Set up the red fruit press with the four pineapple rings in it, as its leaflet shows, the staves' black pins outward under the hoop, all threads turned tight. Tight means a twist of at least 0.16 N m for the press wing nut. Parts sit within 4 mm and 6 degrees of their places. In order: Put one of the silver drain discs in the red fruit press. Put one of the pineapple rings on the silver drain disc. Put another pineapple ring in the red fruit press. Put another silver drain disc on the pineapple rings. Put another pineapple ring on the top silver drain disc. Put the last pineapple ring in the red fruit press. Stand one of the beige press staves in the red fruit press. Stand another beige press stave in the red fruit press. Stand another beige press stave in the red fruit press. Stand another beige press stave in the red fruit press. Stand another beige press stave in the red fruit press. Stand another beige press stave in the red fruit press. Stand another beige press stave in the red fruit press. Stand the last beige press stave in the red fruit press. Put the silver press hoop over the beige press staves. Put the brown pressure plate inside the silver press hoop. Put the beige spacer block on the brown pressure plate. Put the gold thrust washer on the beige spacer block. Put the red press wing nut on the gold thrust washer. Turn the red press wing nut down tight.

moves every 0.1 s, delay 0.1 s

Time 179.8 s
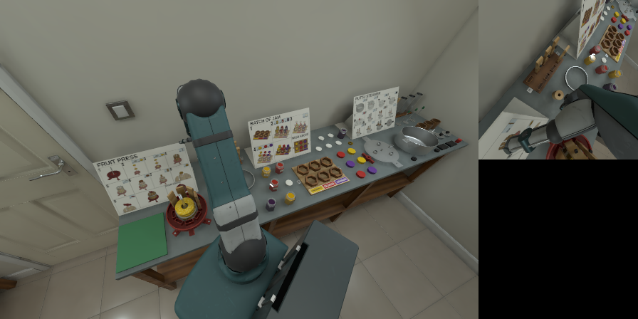C549 R445668412440580498580560501055t551482617i523552577m505553580e480558342 E447549

R522531548501551500500t480500504
R523530549501549500500t482501503
R523529548501546500500t482501502
R522527544501541500500t484502501
R519524538501535500500
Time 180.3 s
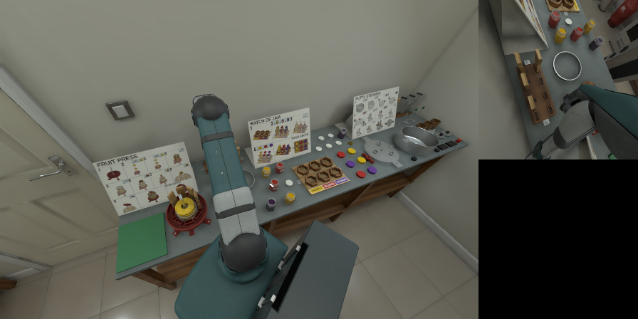C549 R457684439461581545552559439054t520483621i523552577m505553580e481578359 E447549

R513517527501524500500
R508511517501515500500t499500500
R504505509501508500500
R502502505501503500500t503497499
Rt508494498
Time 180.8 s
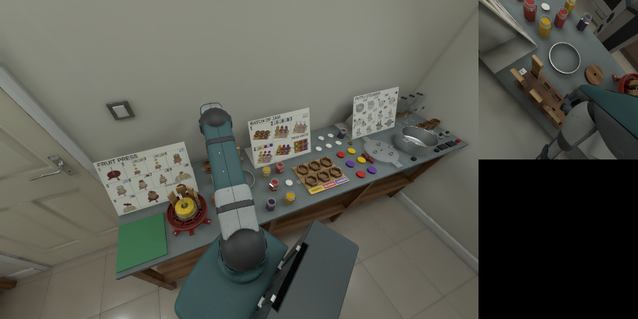C549 R462689448474580554534560428050t511487622i523552577m505553580e482587364 E447549

Rt512490496
Rt516488495
Rt512490496
Rt511495498
Rt509496498
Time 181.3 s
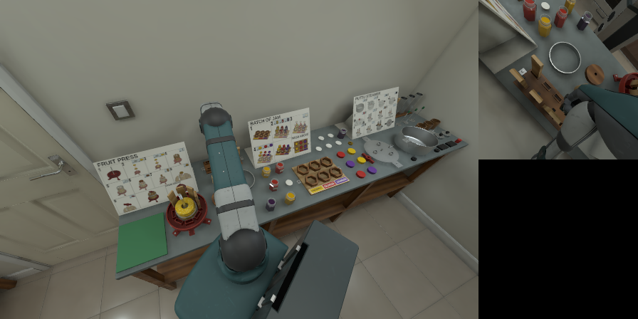C549 R462689448474580555534561428051t520486622i523552577m505553580e482587364 E447549

Rt509496499
Rt509509502
Rt503515503
Rt500517503
hold
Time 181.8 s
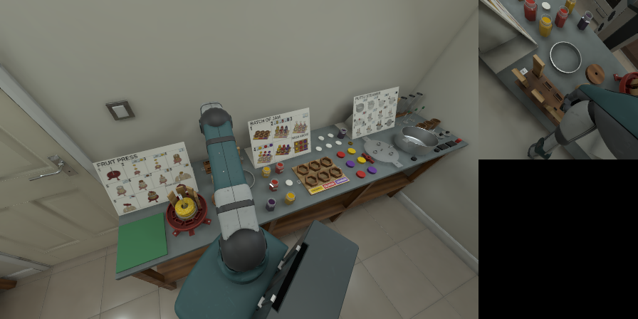C549 R462690448474580554534560428038t524500625i523552577m505553580e482588364 E447549

hold
hold
hold
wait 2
R500500500t495497498
Rt492504500
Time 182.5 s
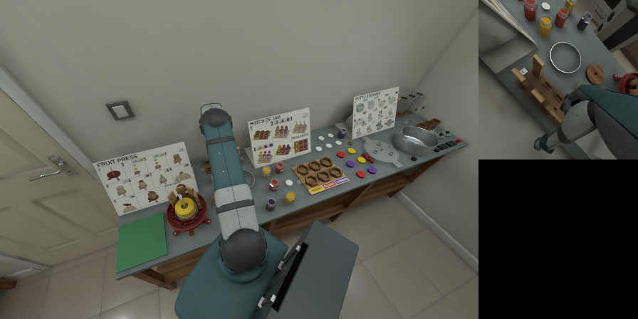C549 R462689448474580554534560428032t522505626i523552577m505553580e482588364 E447549

Rt492523501
Rt497534500
Rt501536497
Rt503526495
Rt503517494
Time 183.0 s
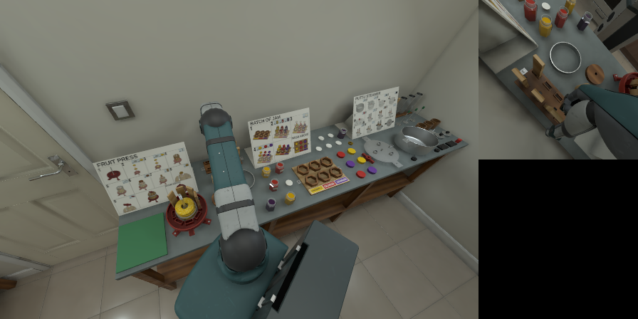C549 R462689448474580554534560428000t516544624i523552577m505553580e482588364 E447549

Rt503511495
Rt502509495
Rt502508494
Rt502507495
Rt501504496
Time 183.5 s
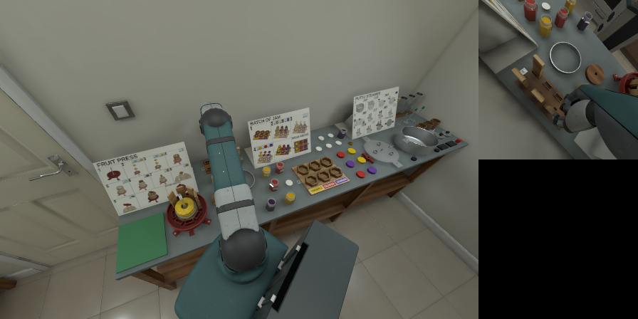C549 R462689448474580554534560428000t519558617i523552577m505553580e482588364 E447549

Rt500499500
Rt496477509
Rt496475509
hold
hold
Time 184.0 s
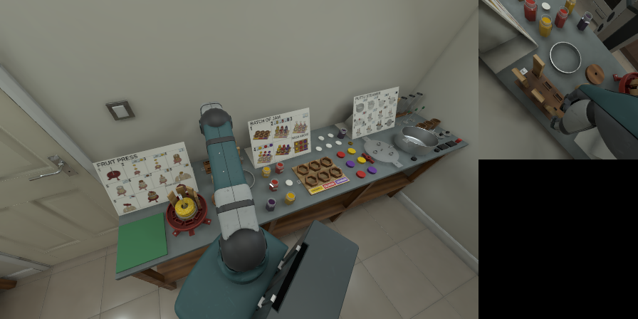C549 R462689448474580554534560428000t516541623i523552577m505553580e482588364 E447549

hold
hold
hold
hold
hold
R499509501
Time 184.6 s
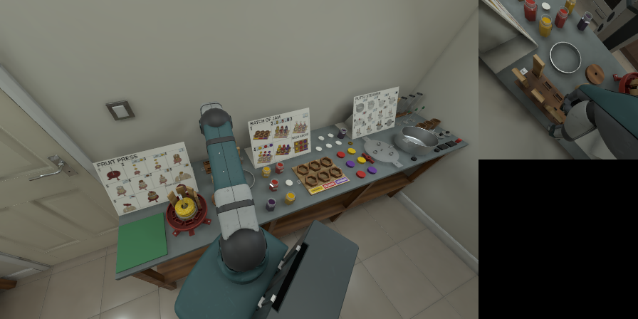C549 R462689448474580554534560428002t516536623i523552577m505553580e482588364 E447549

R499518503t500499501
R499523504
R500523503
R500519502t499499500
R499513501
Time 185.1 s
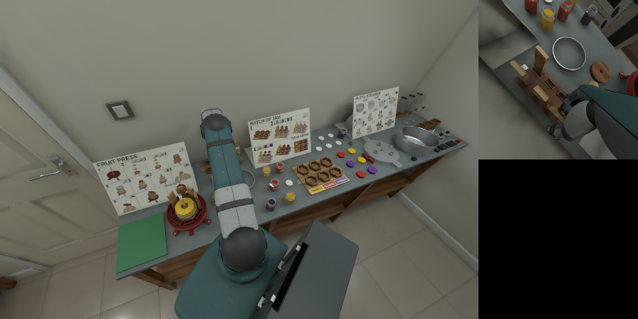C549 R462699450474580554534560428003t516534624i523552577m505553580e482596367 E447549

R499507500
hold
hold
hold
Rt500483501
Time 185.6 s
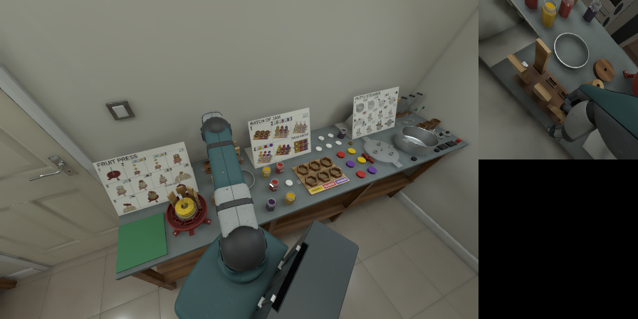C549 R462702450474580554534560428004t515534624i523552577m505553580e481598367 E447549

Rt500494500
Rt502515498
Rt503528494
hold
Rt502515494
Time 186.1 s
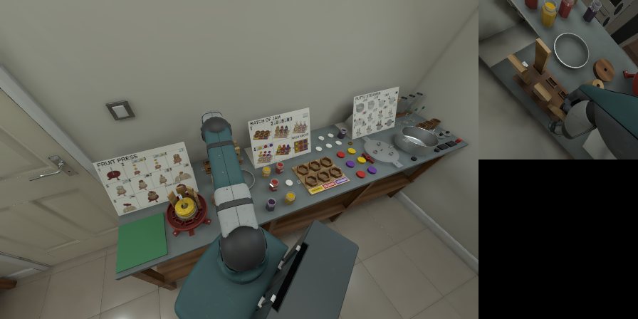C549 R462702450474580554534560428000t517545622i523552577m505553580e481598367 E447549

Rt503516493
Rt503517492
Rt503517491
Rt503516491
hold
hold
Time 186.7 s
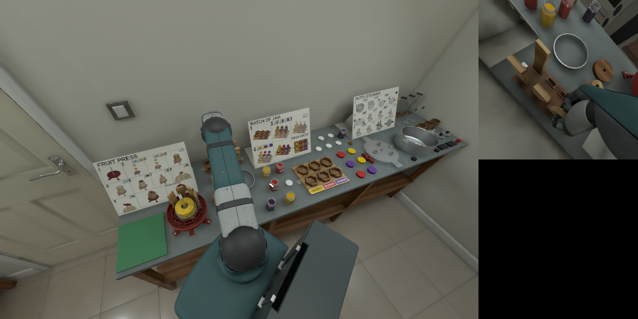C549 R462702450474580554535559427000t518553618i523554577m505555580e481598367 E447549

R500495501
R500488501
R500483501
R499480499501499500500
R497475492500495500500t501502500
R494470482500488500500t502505497
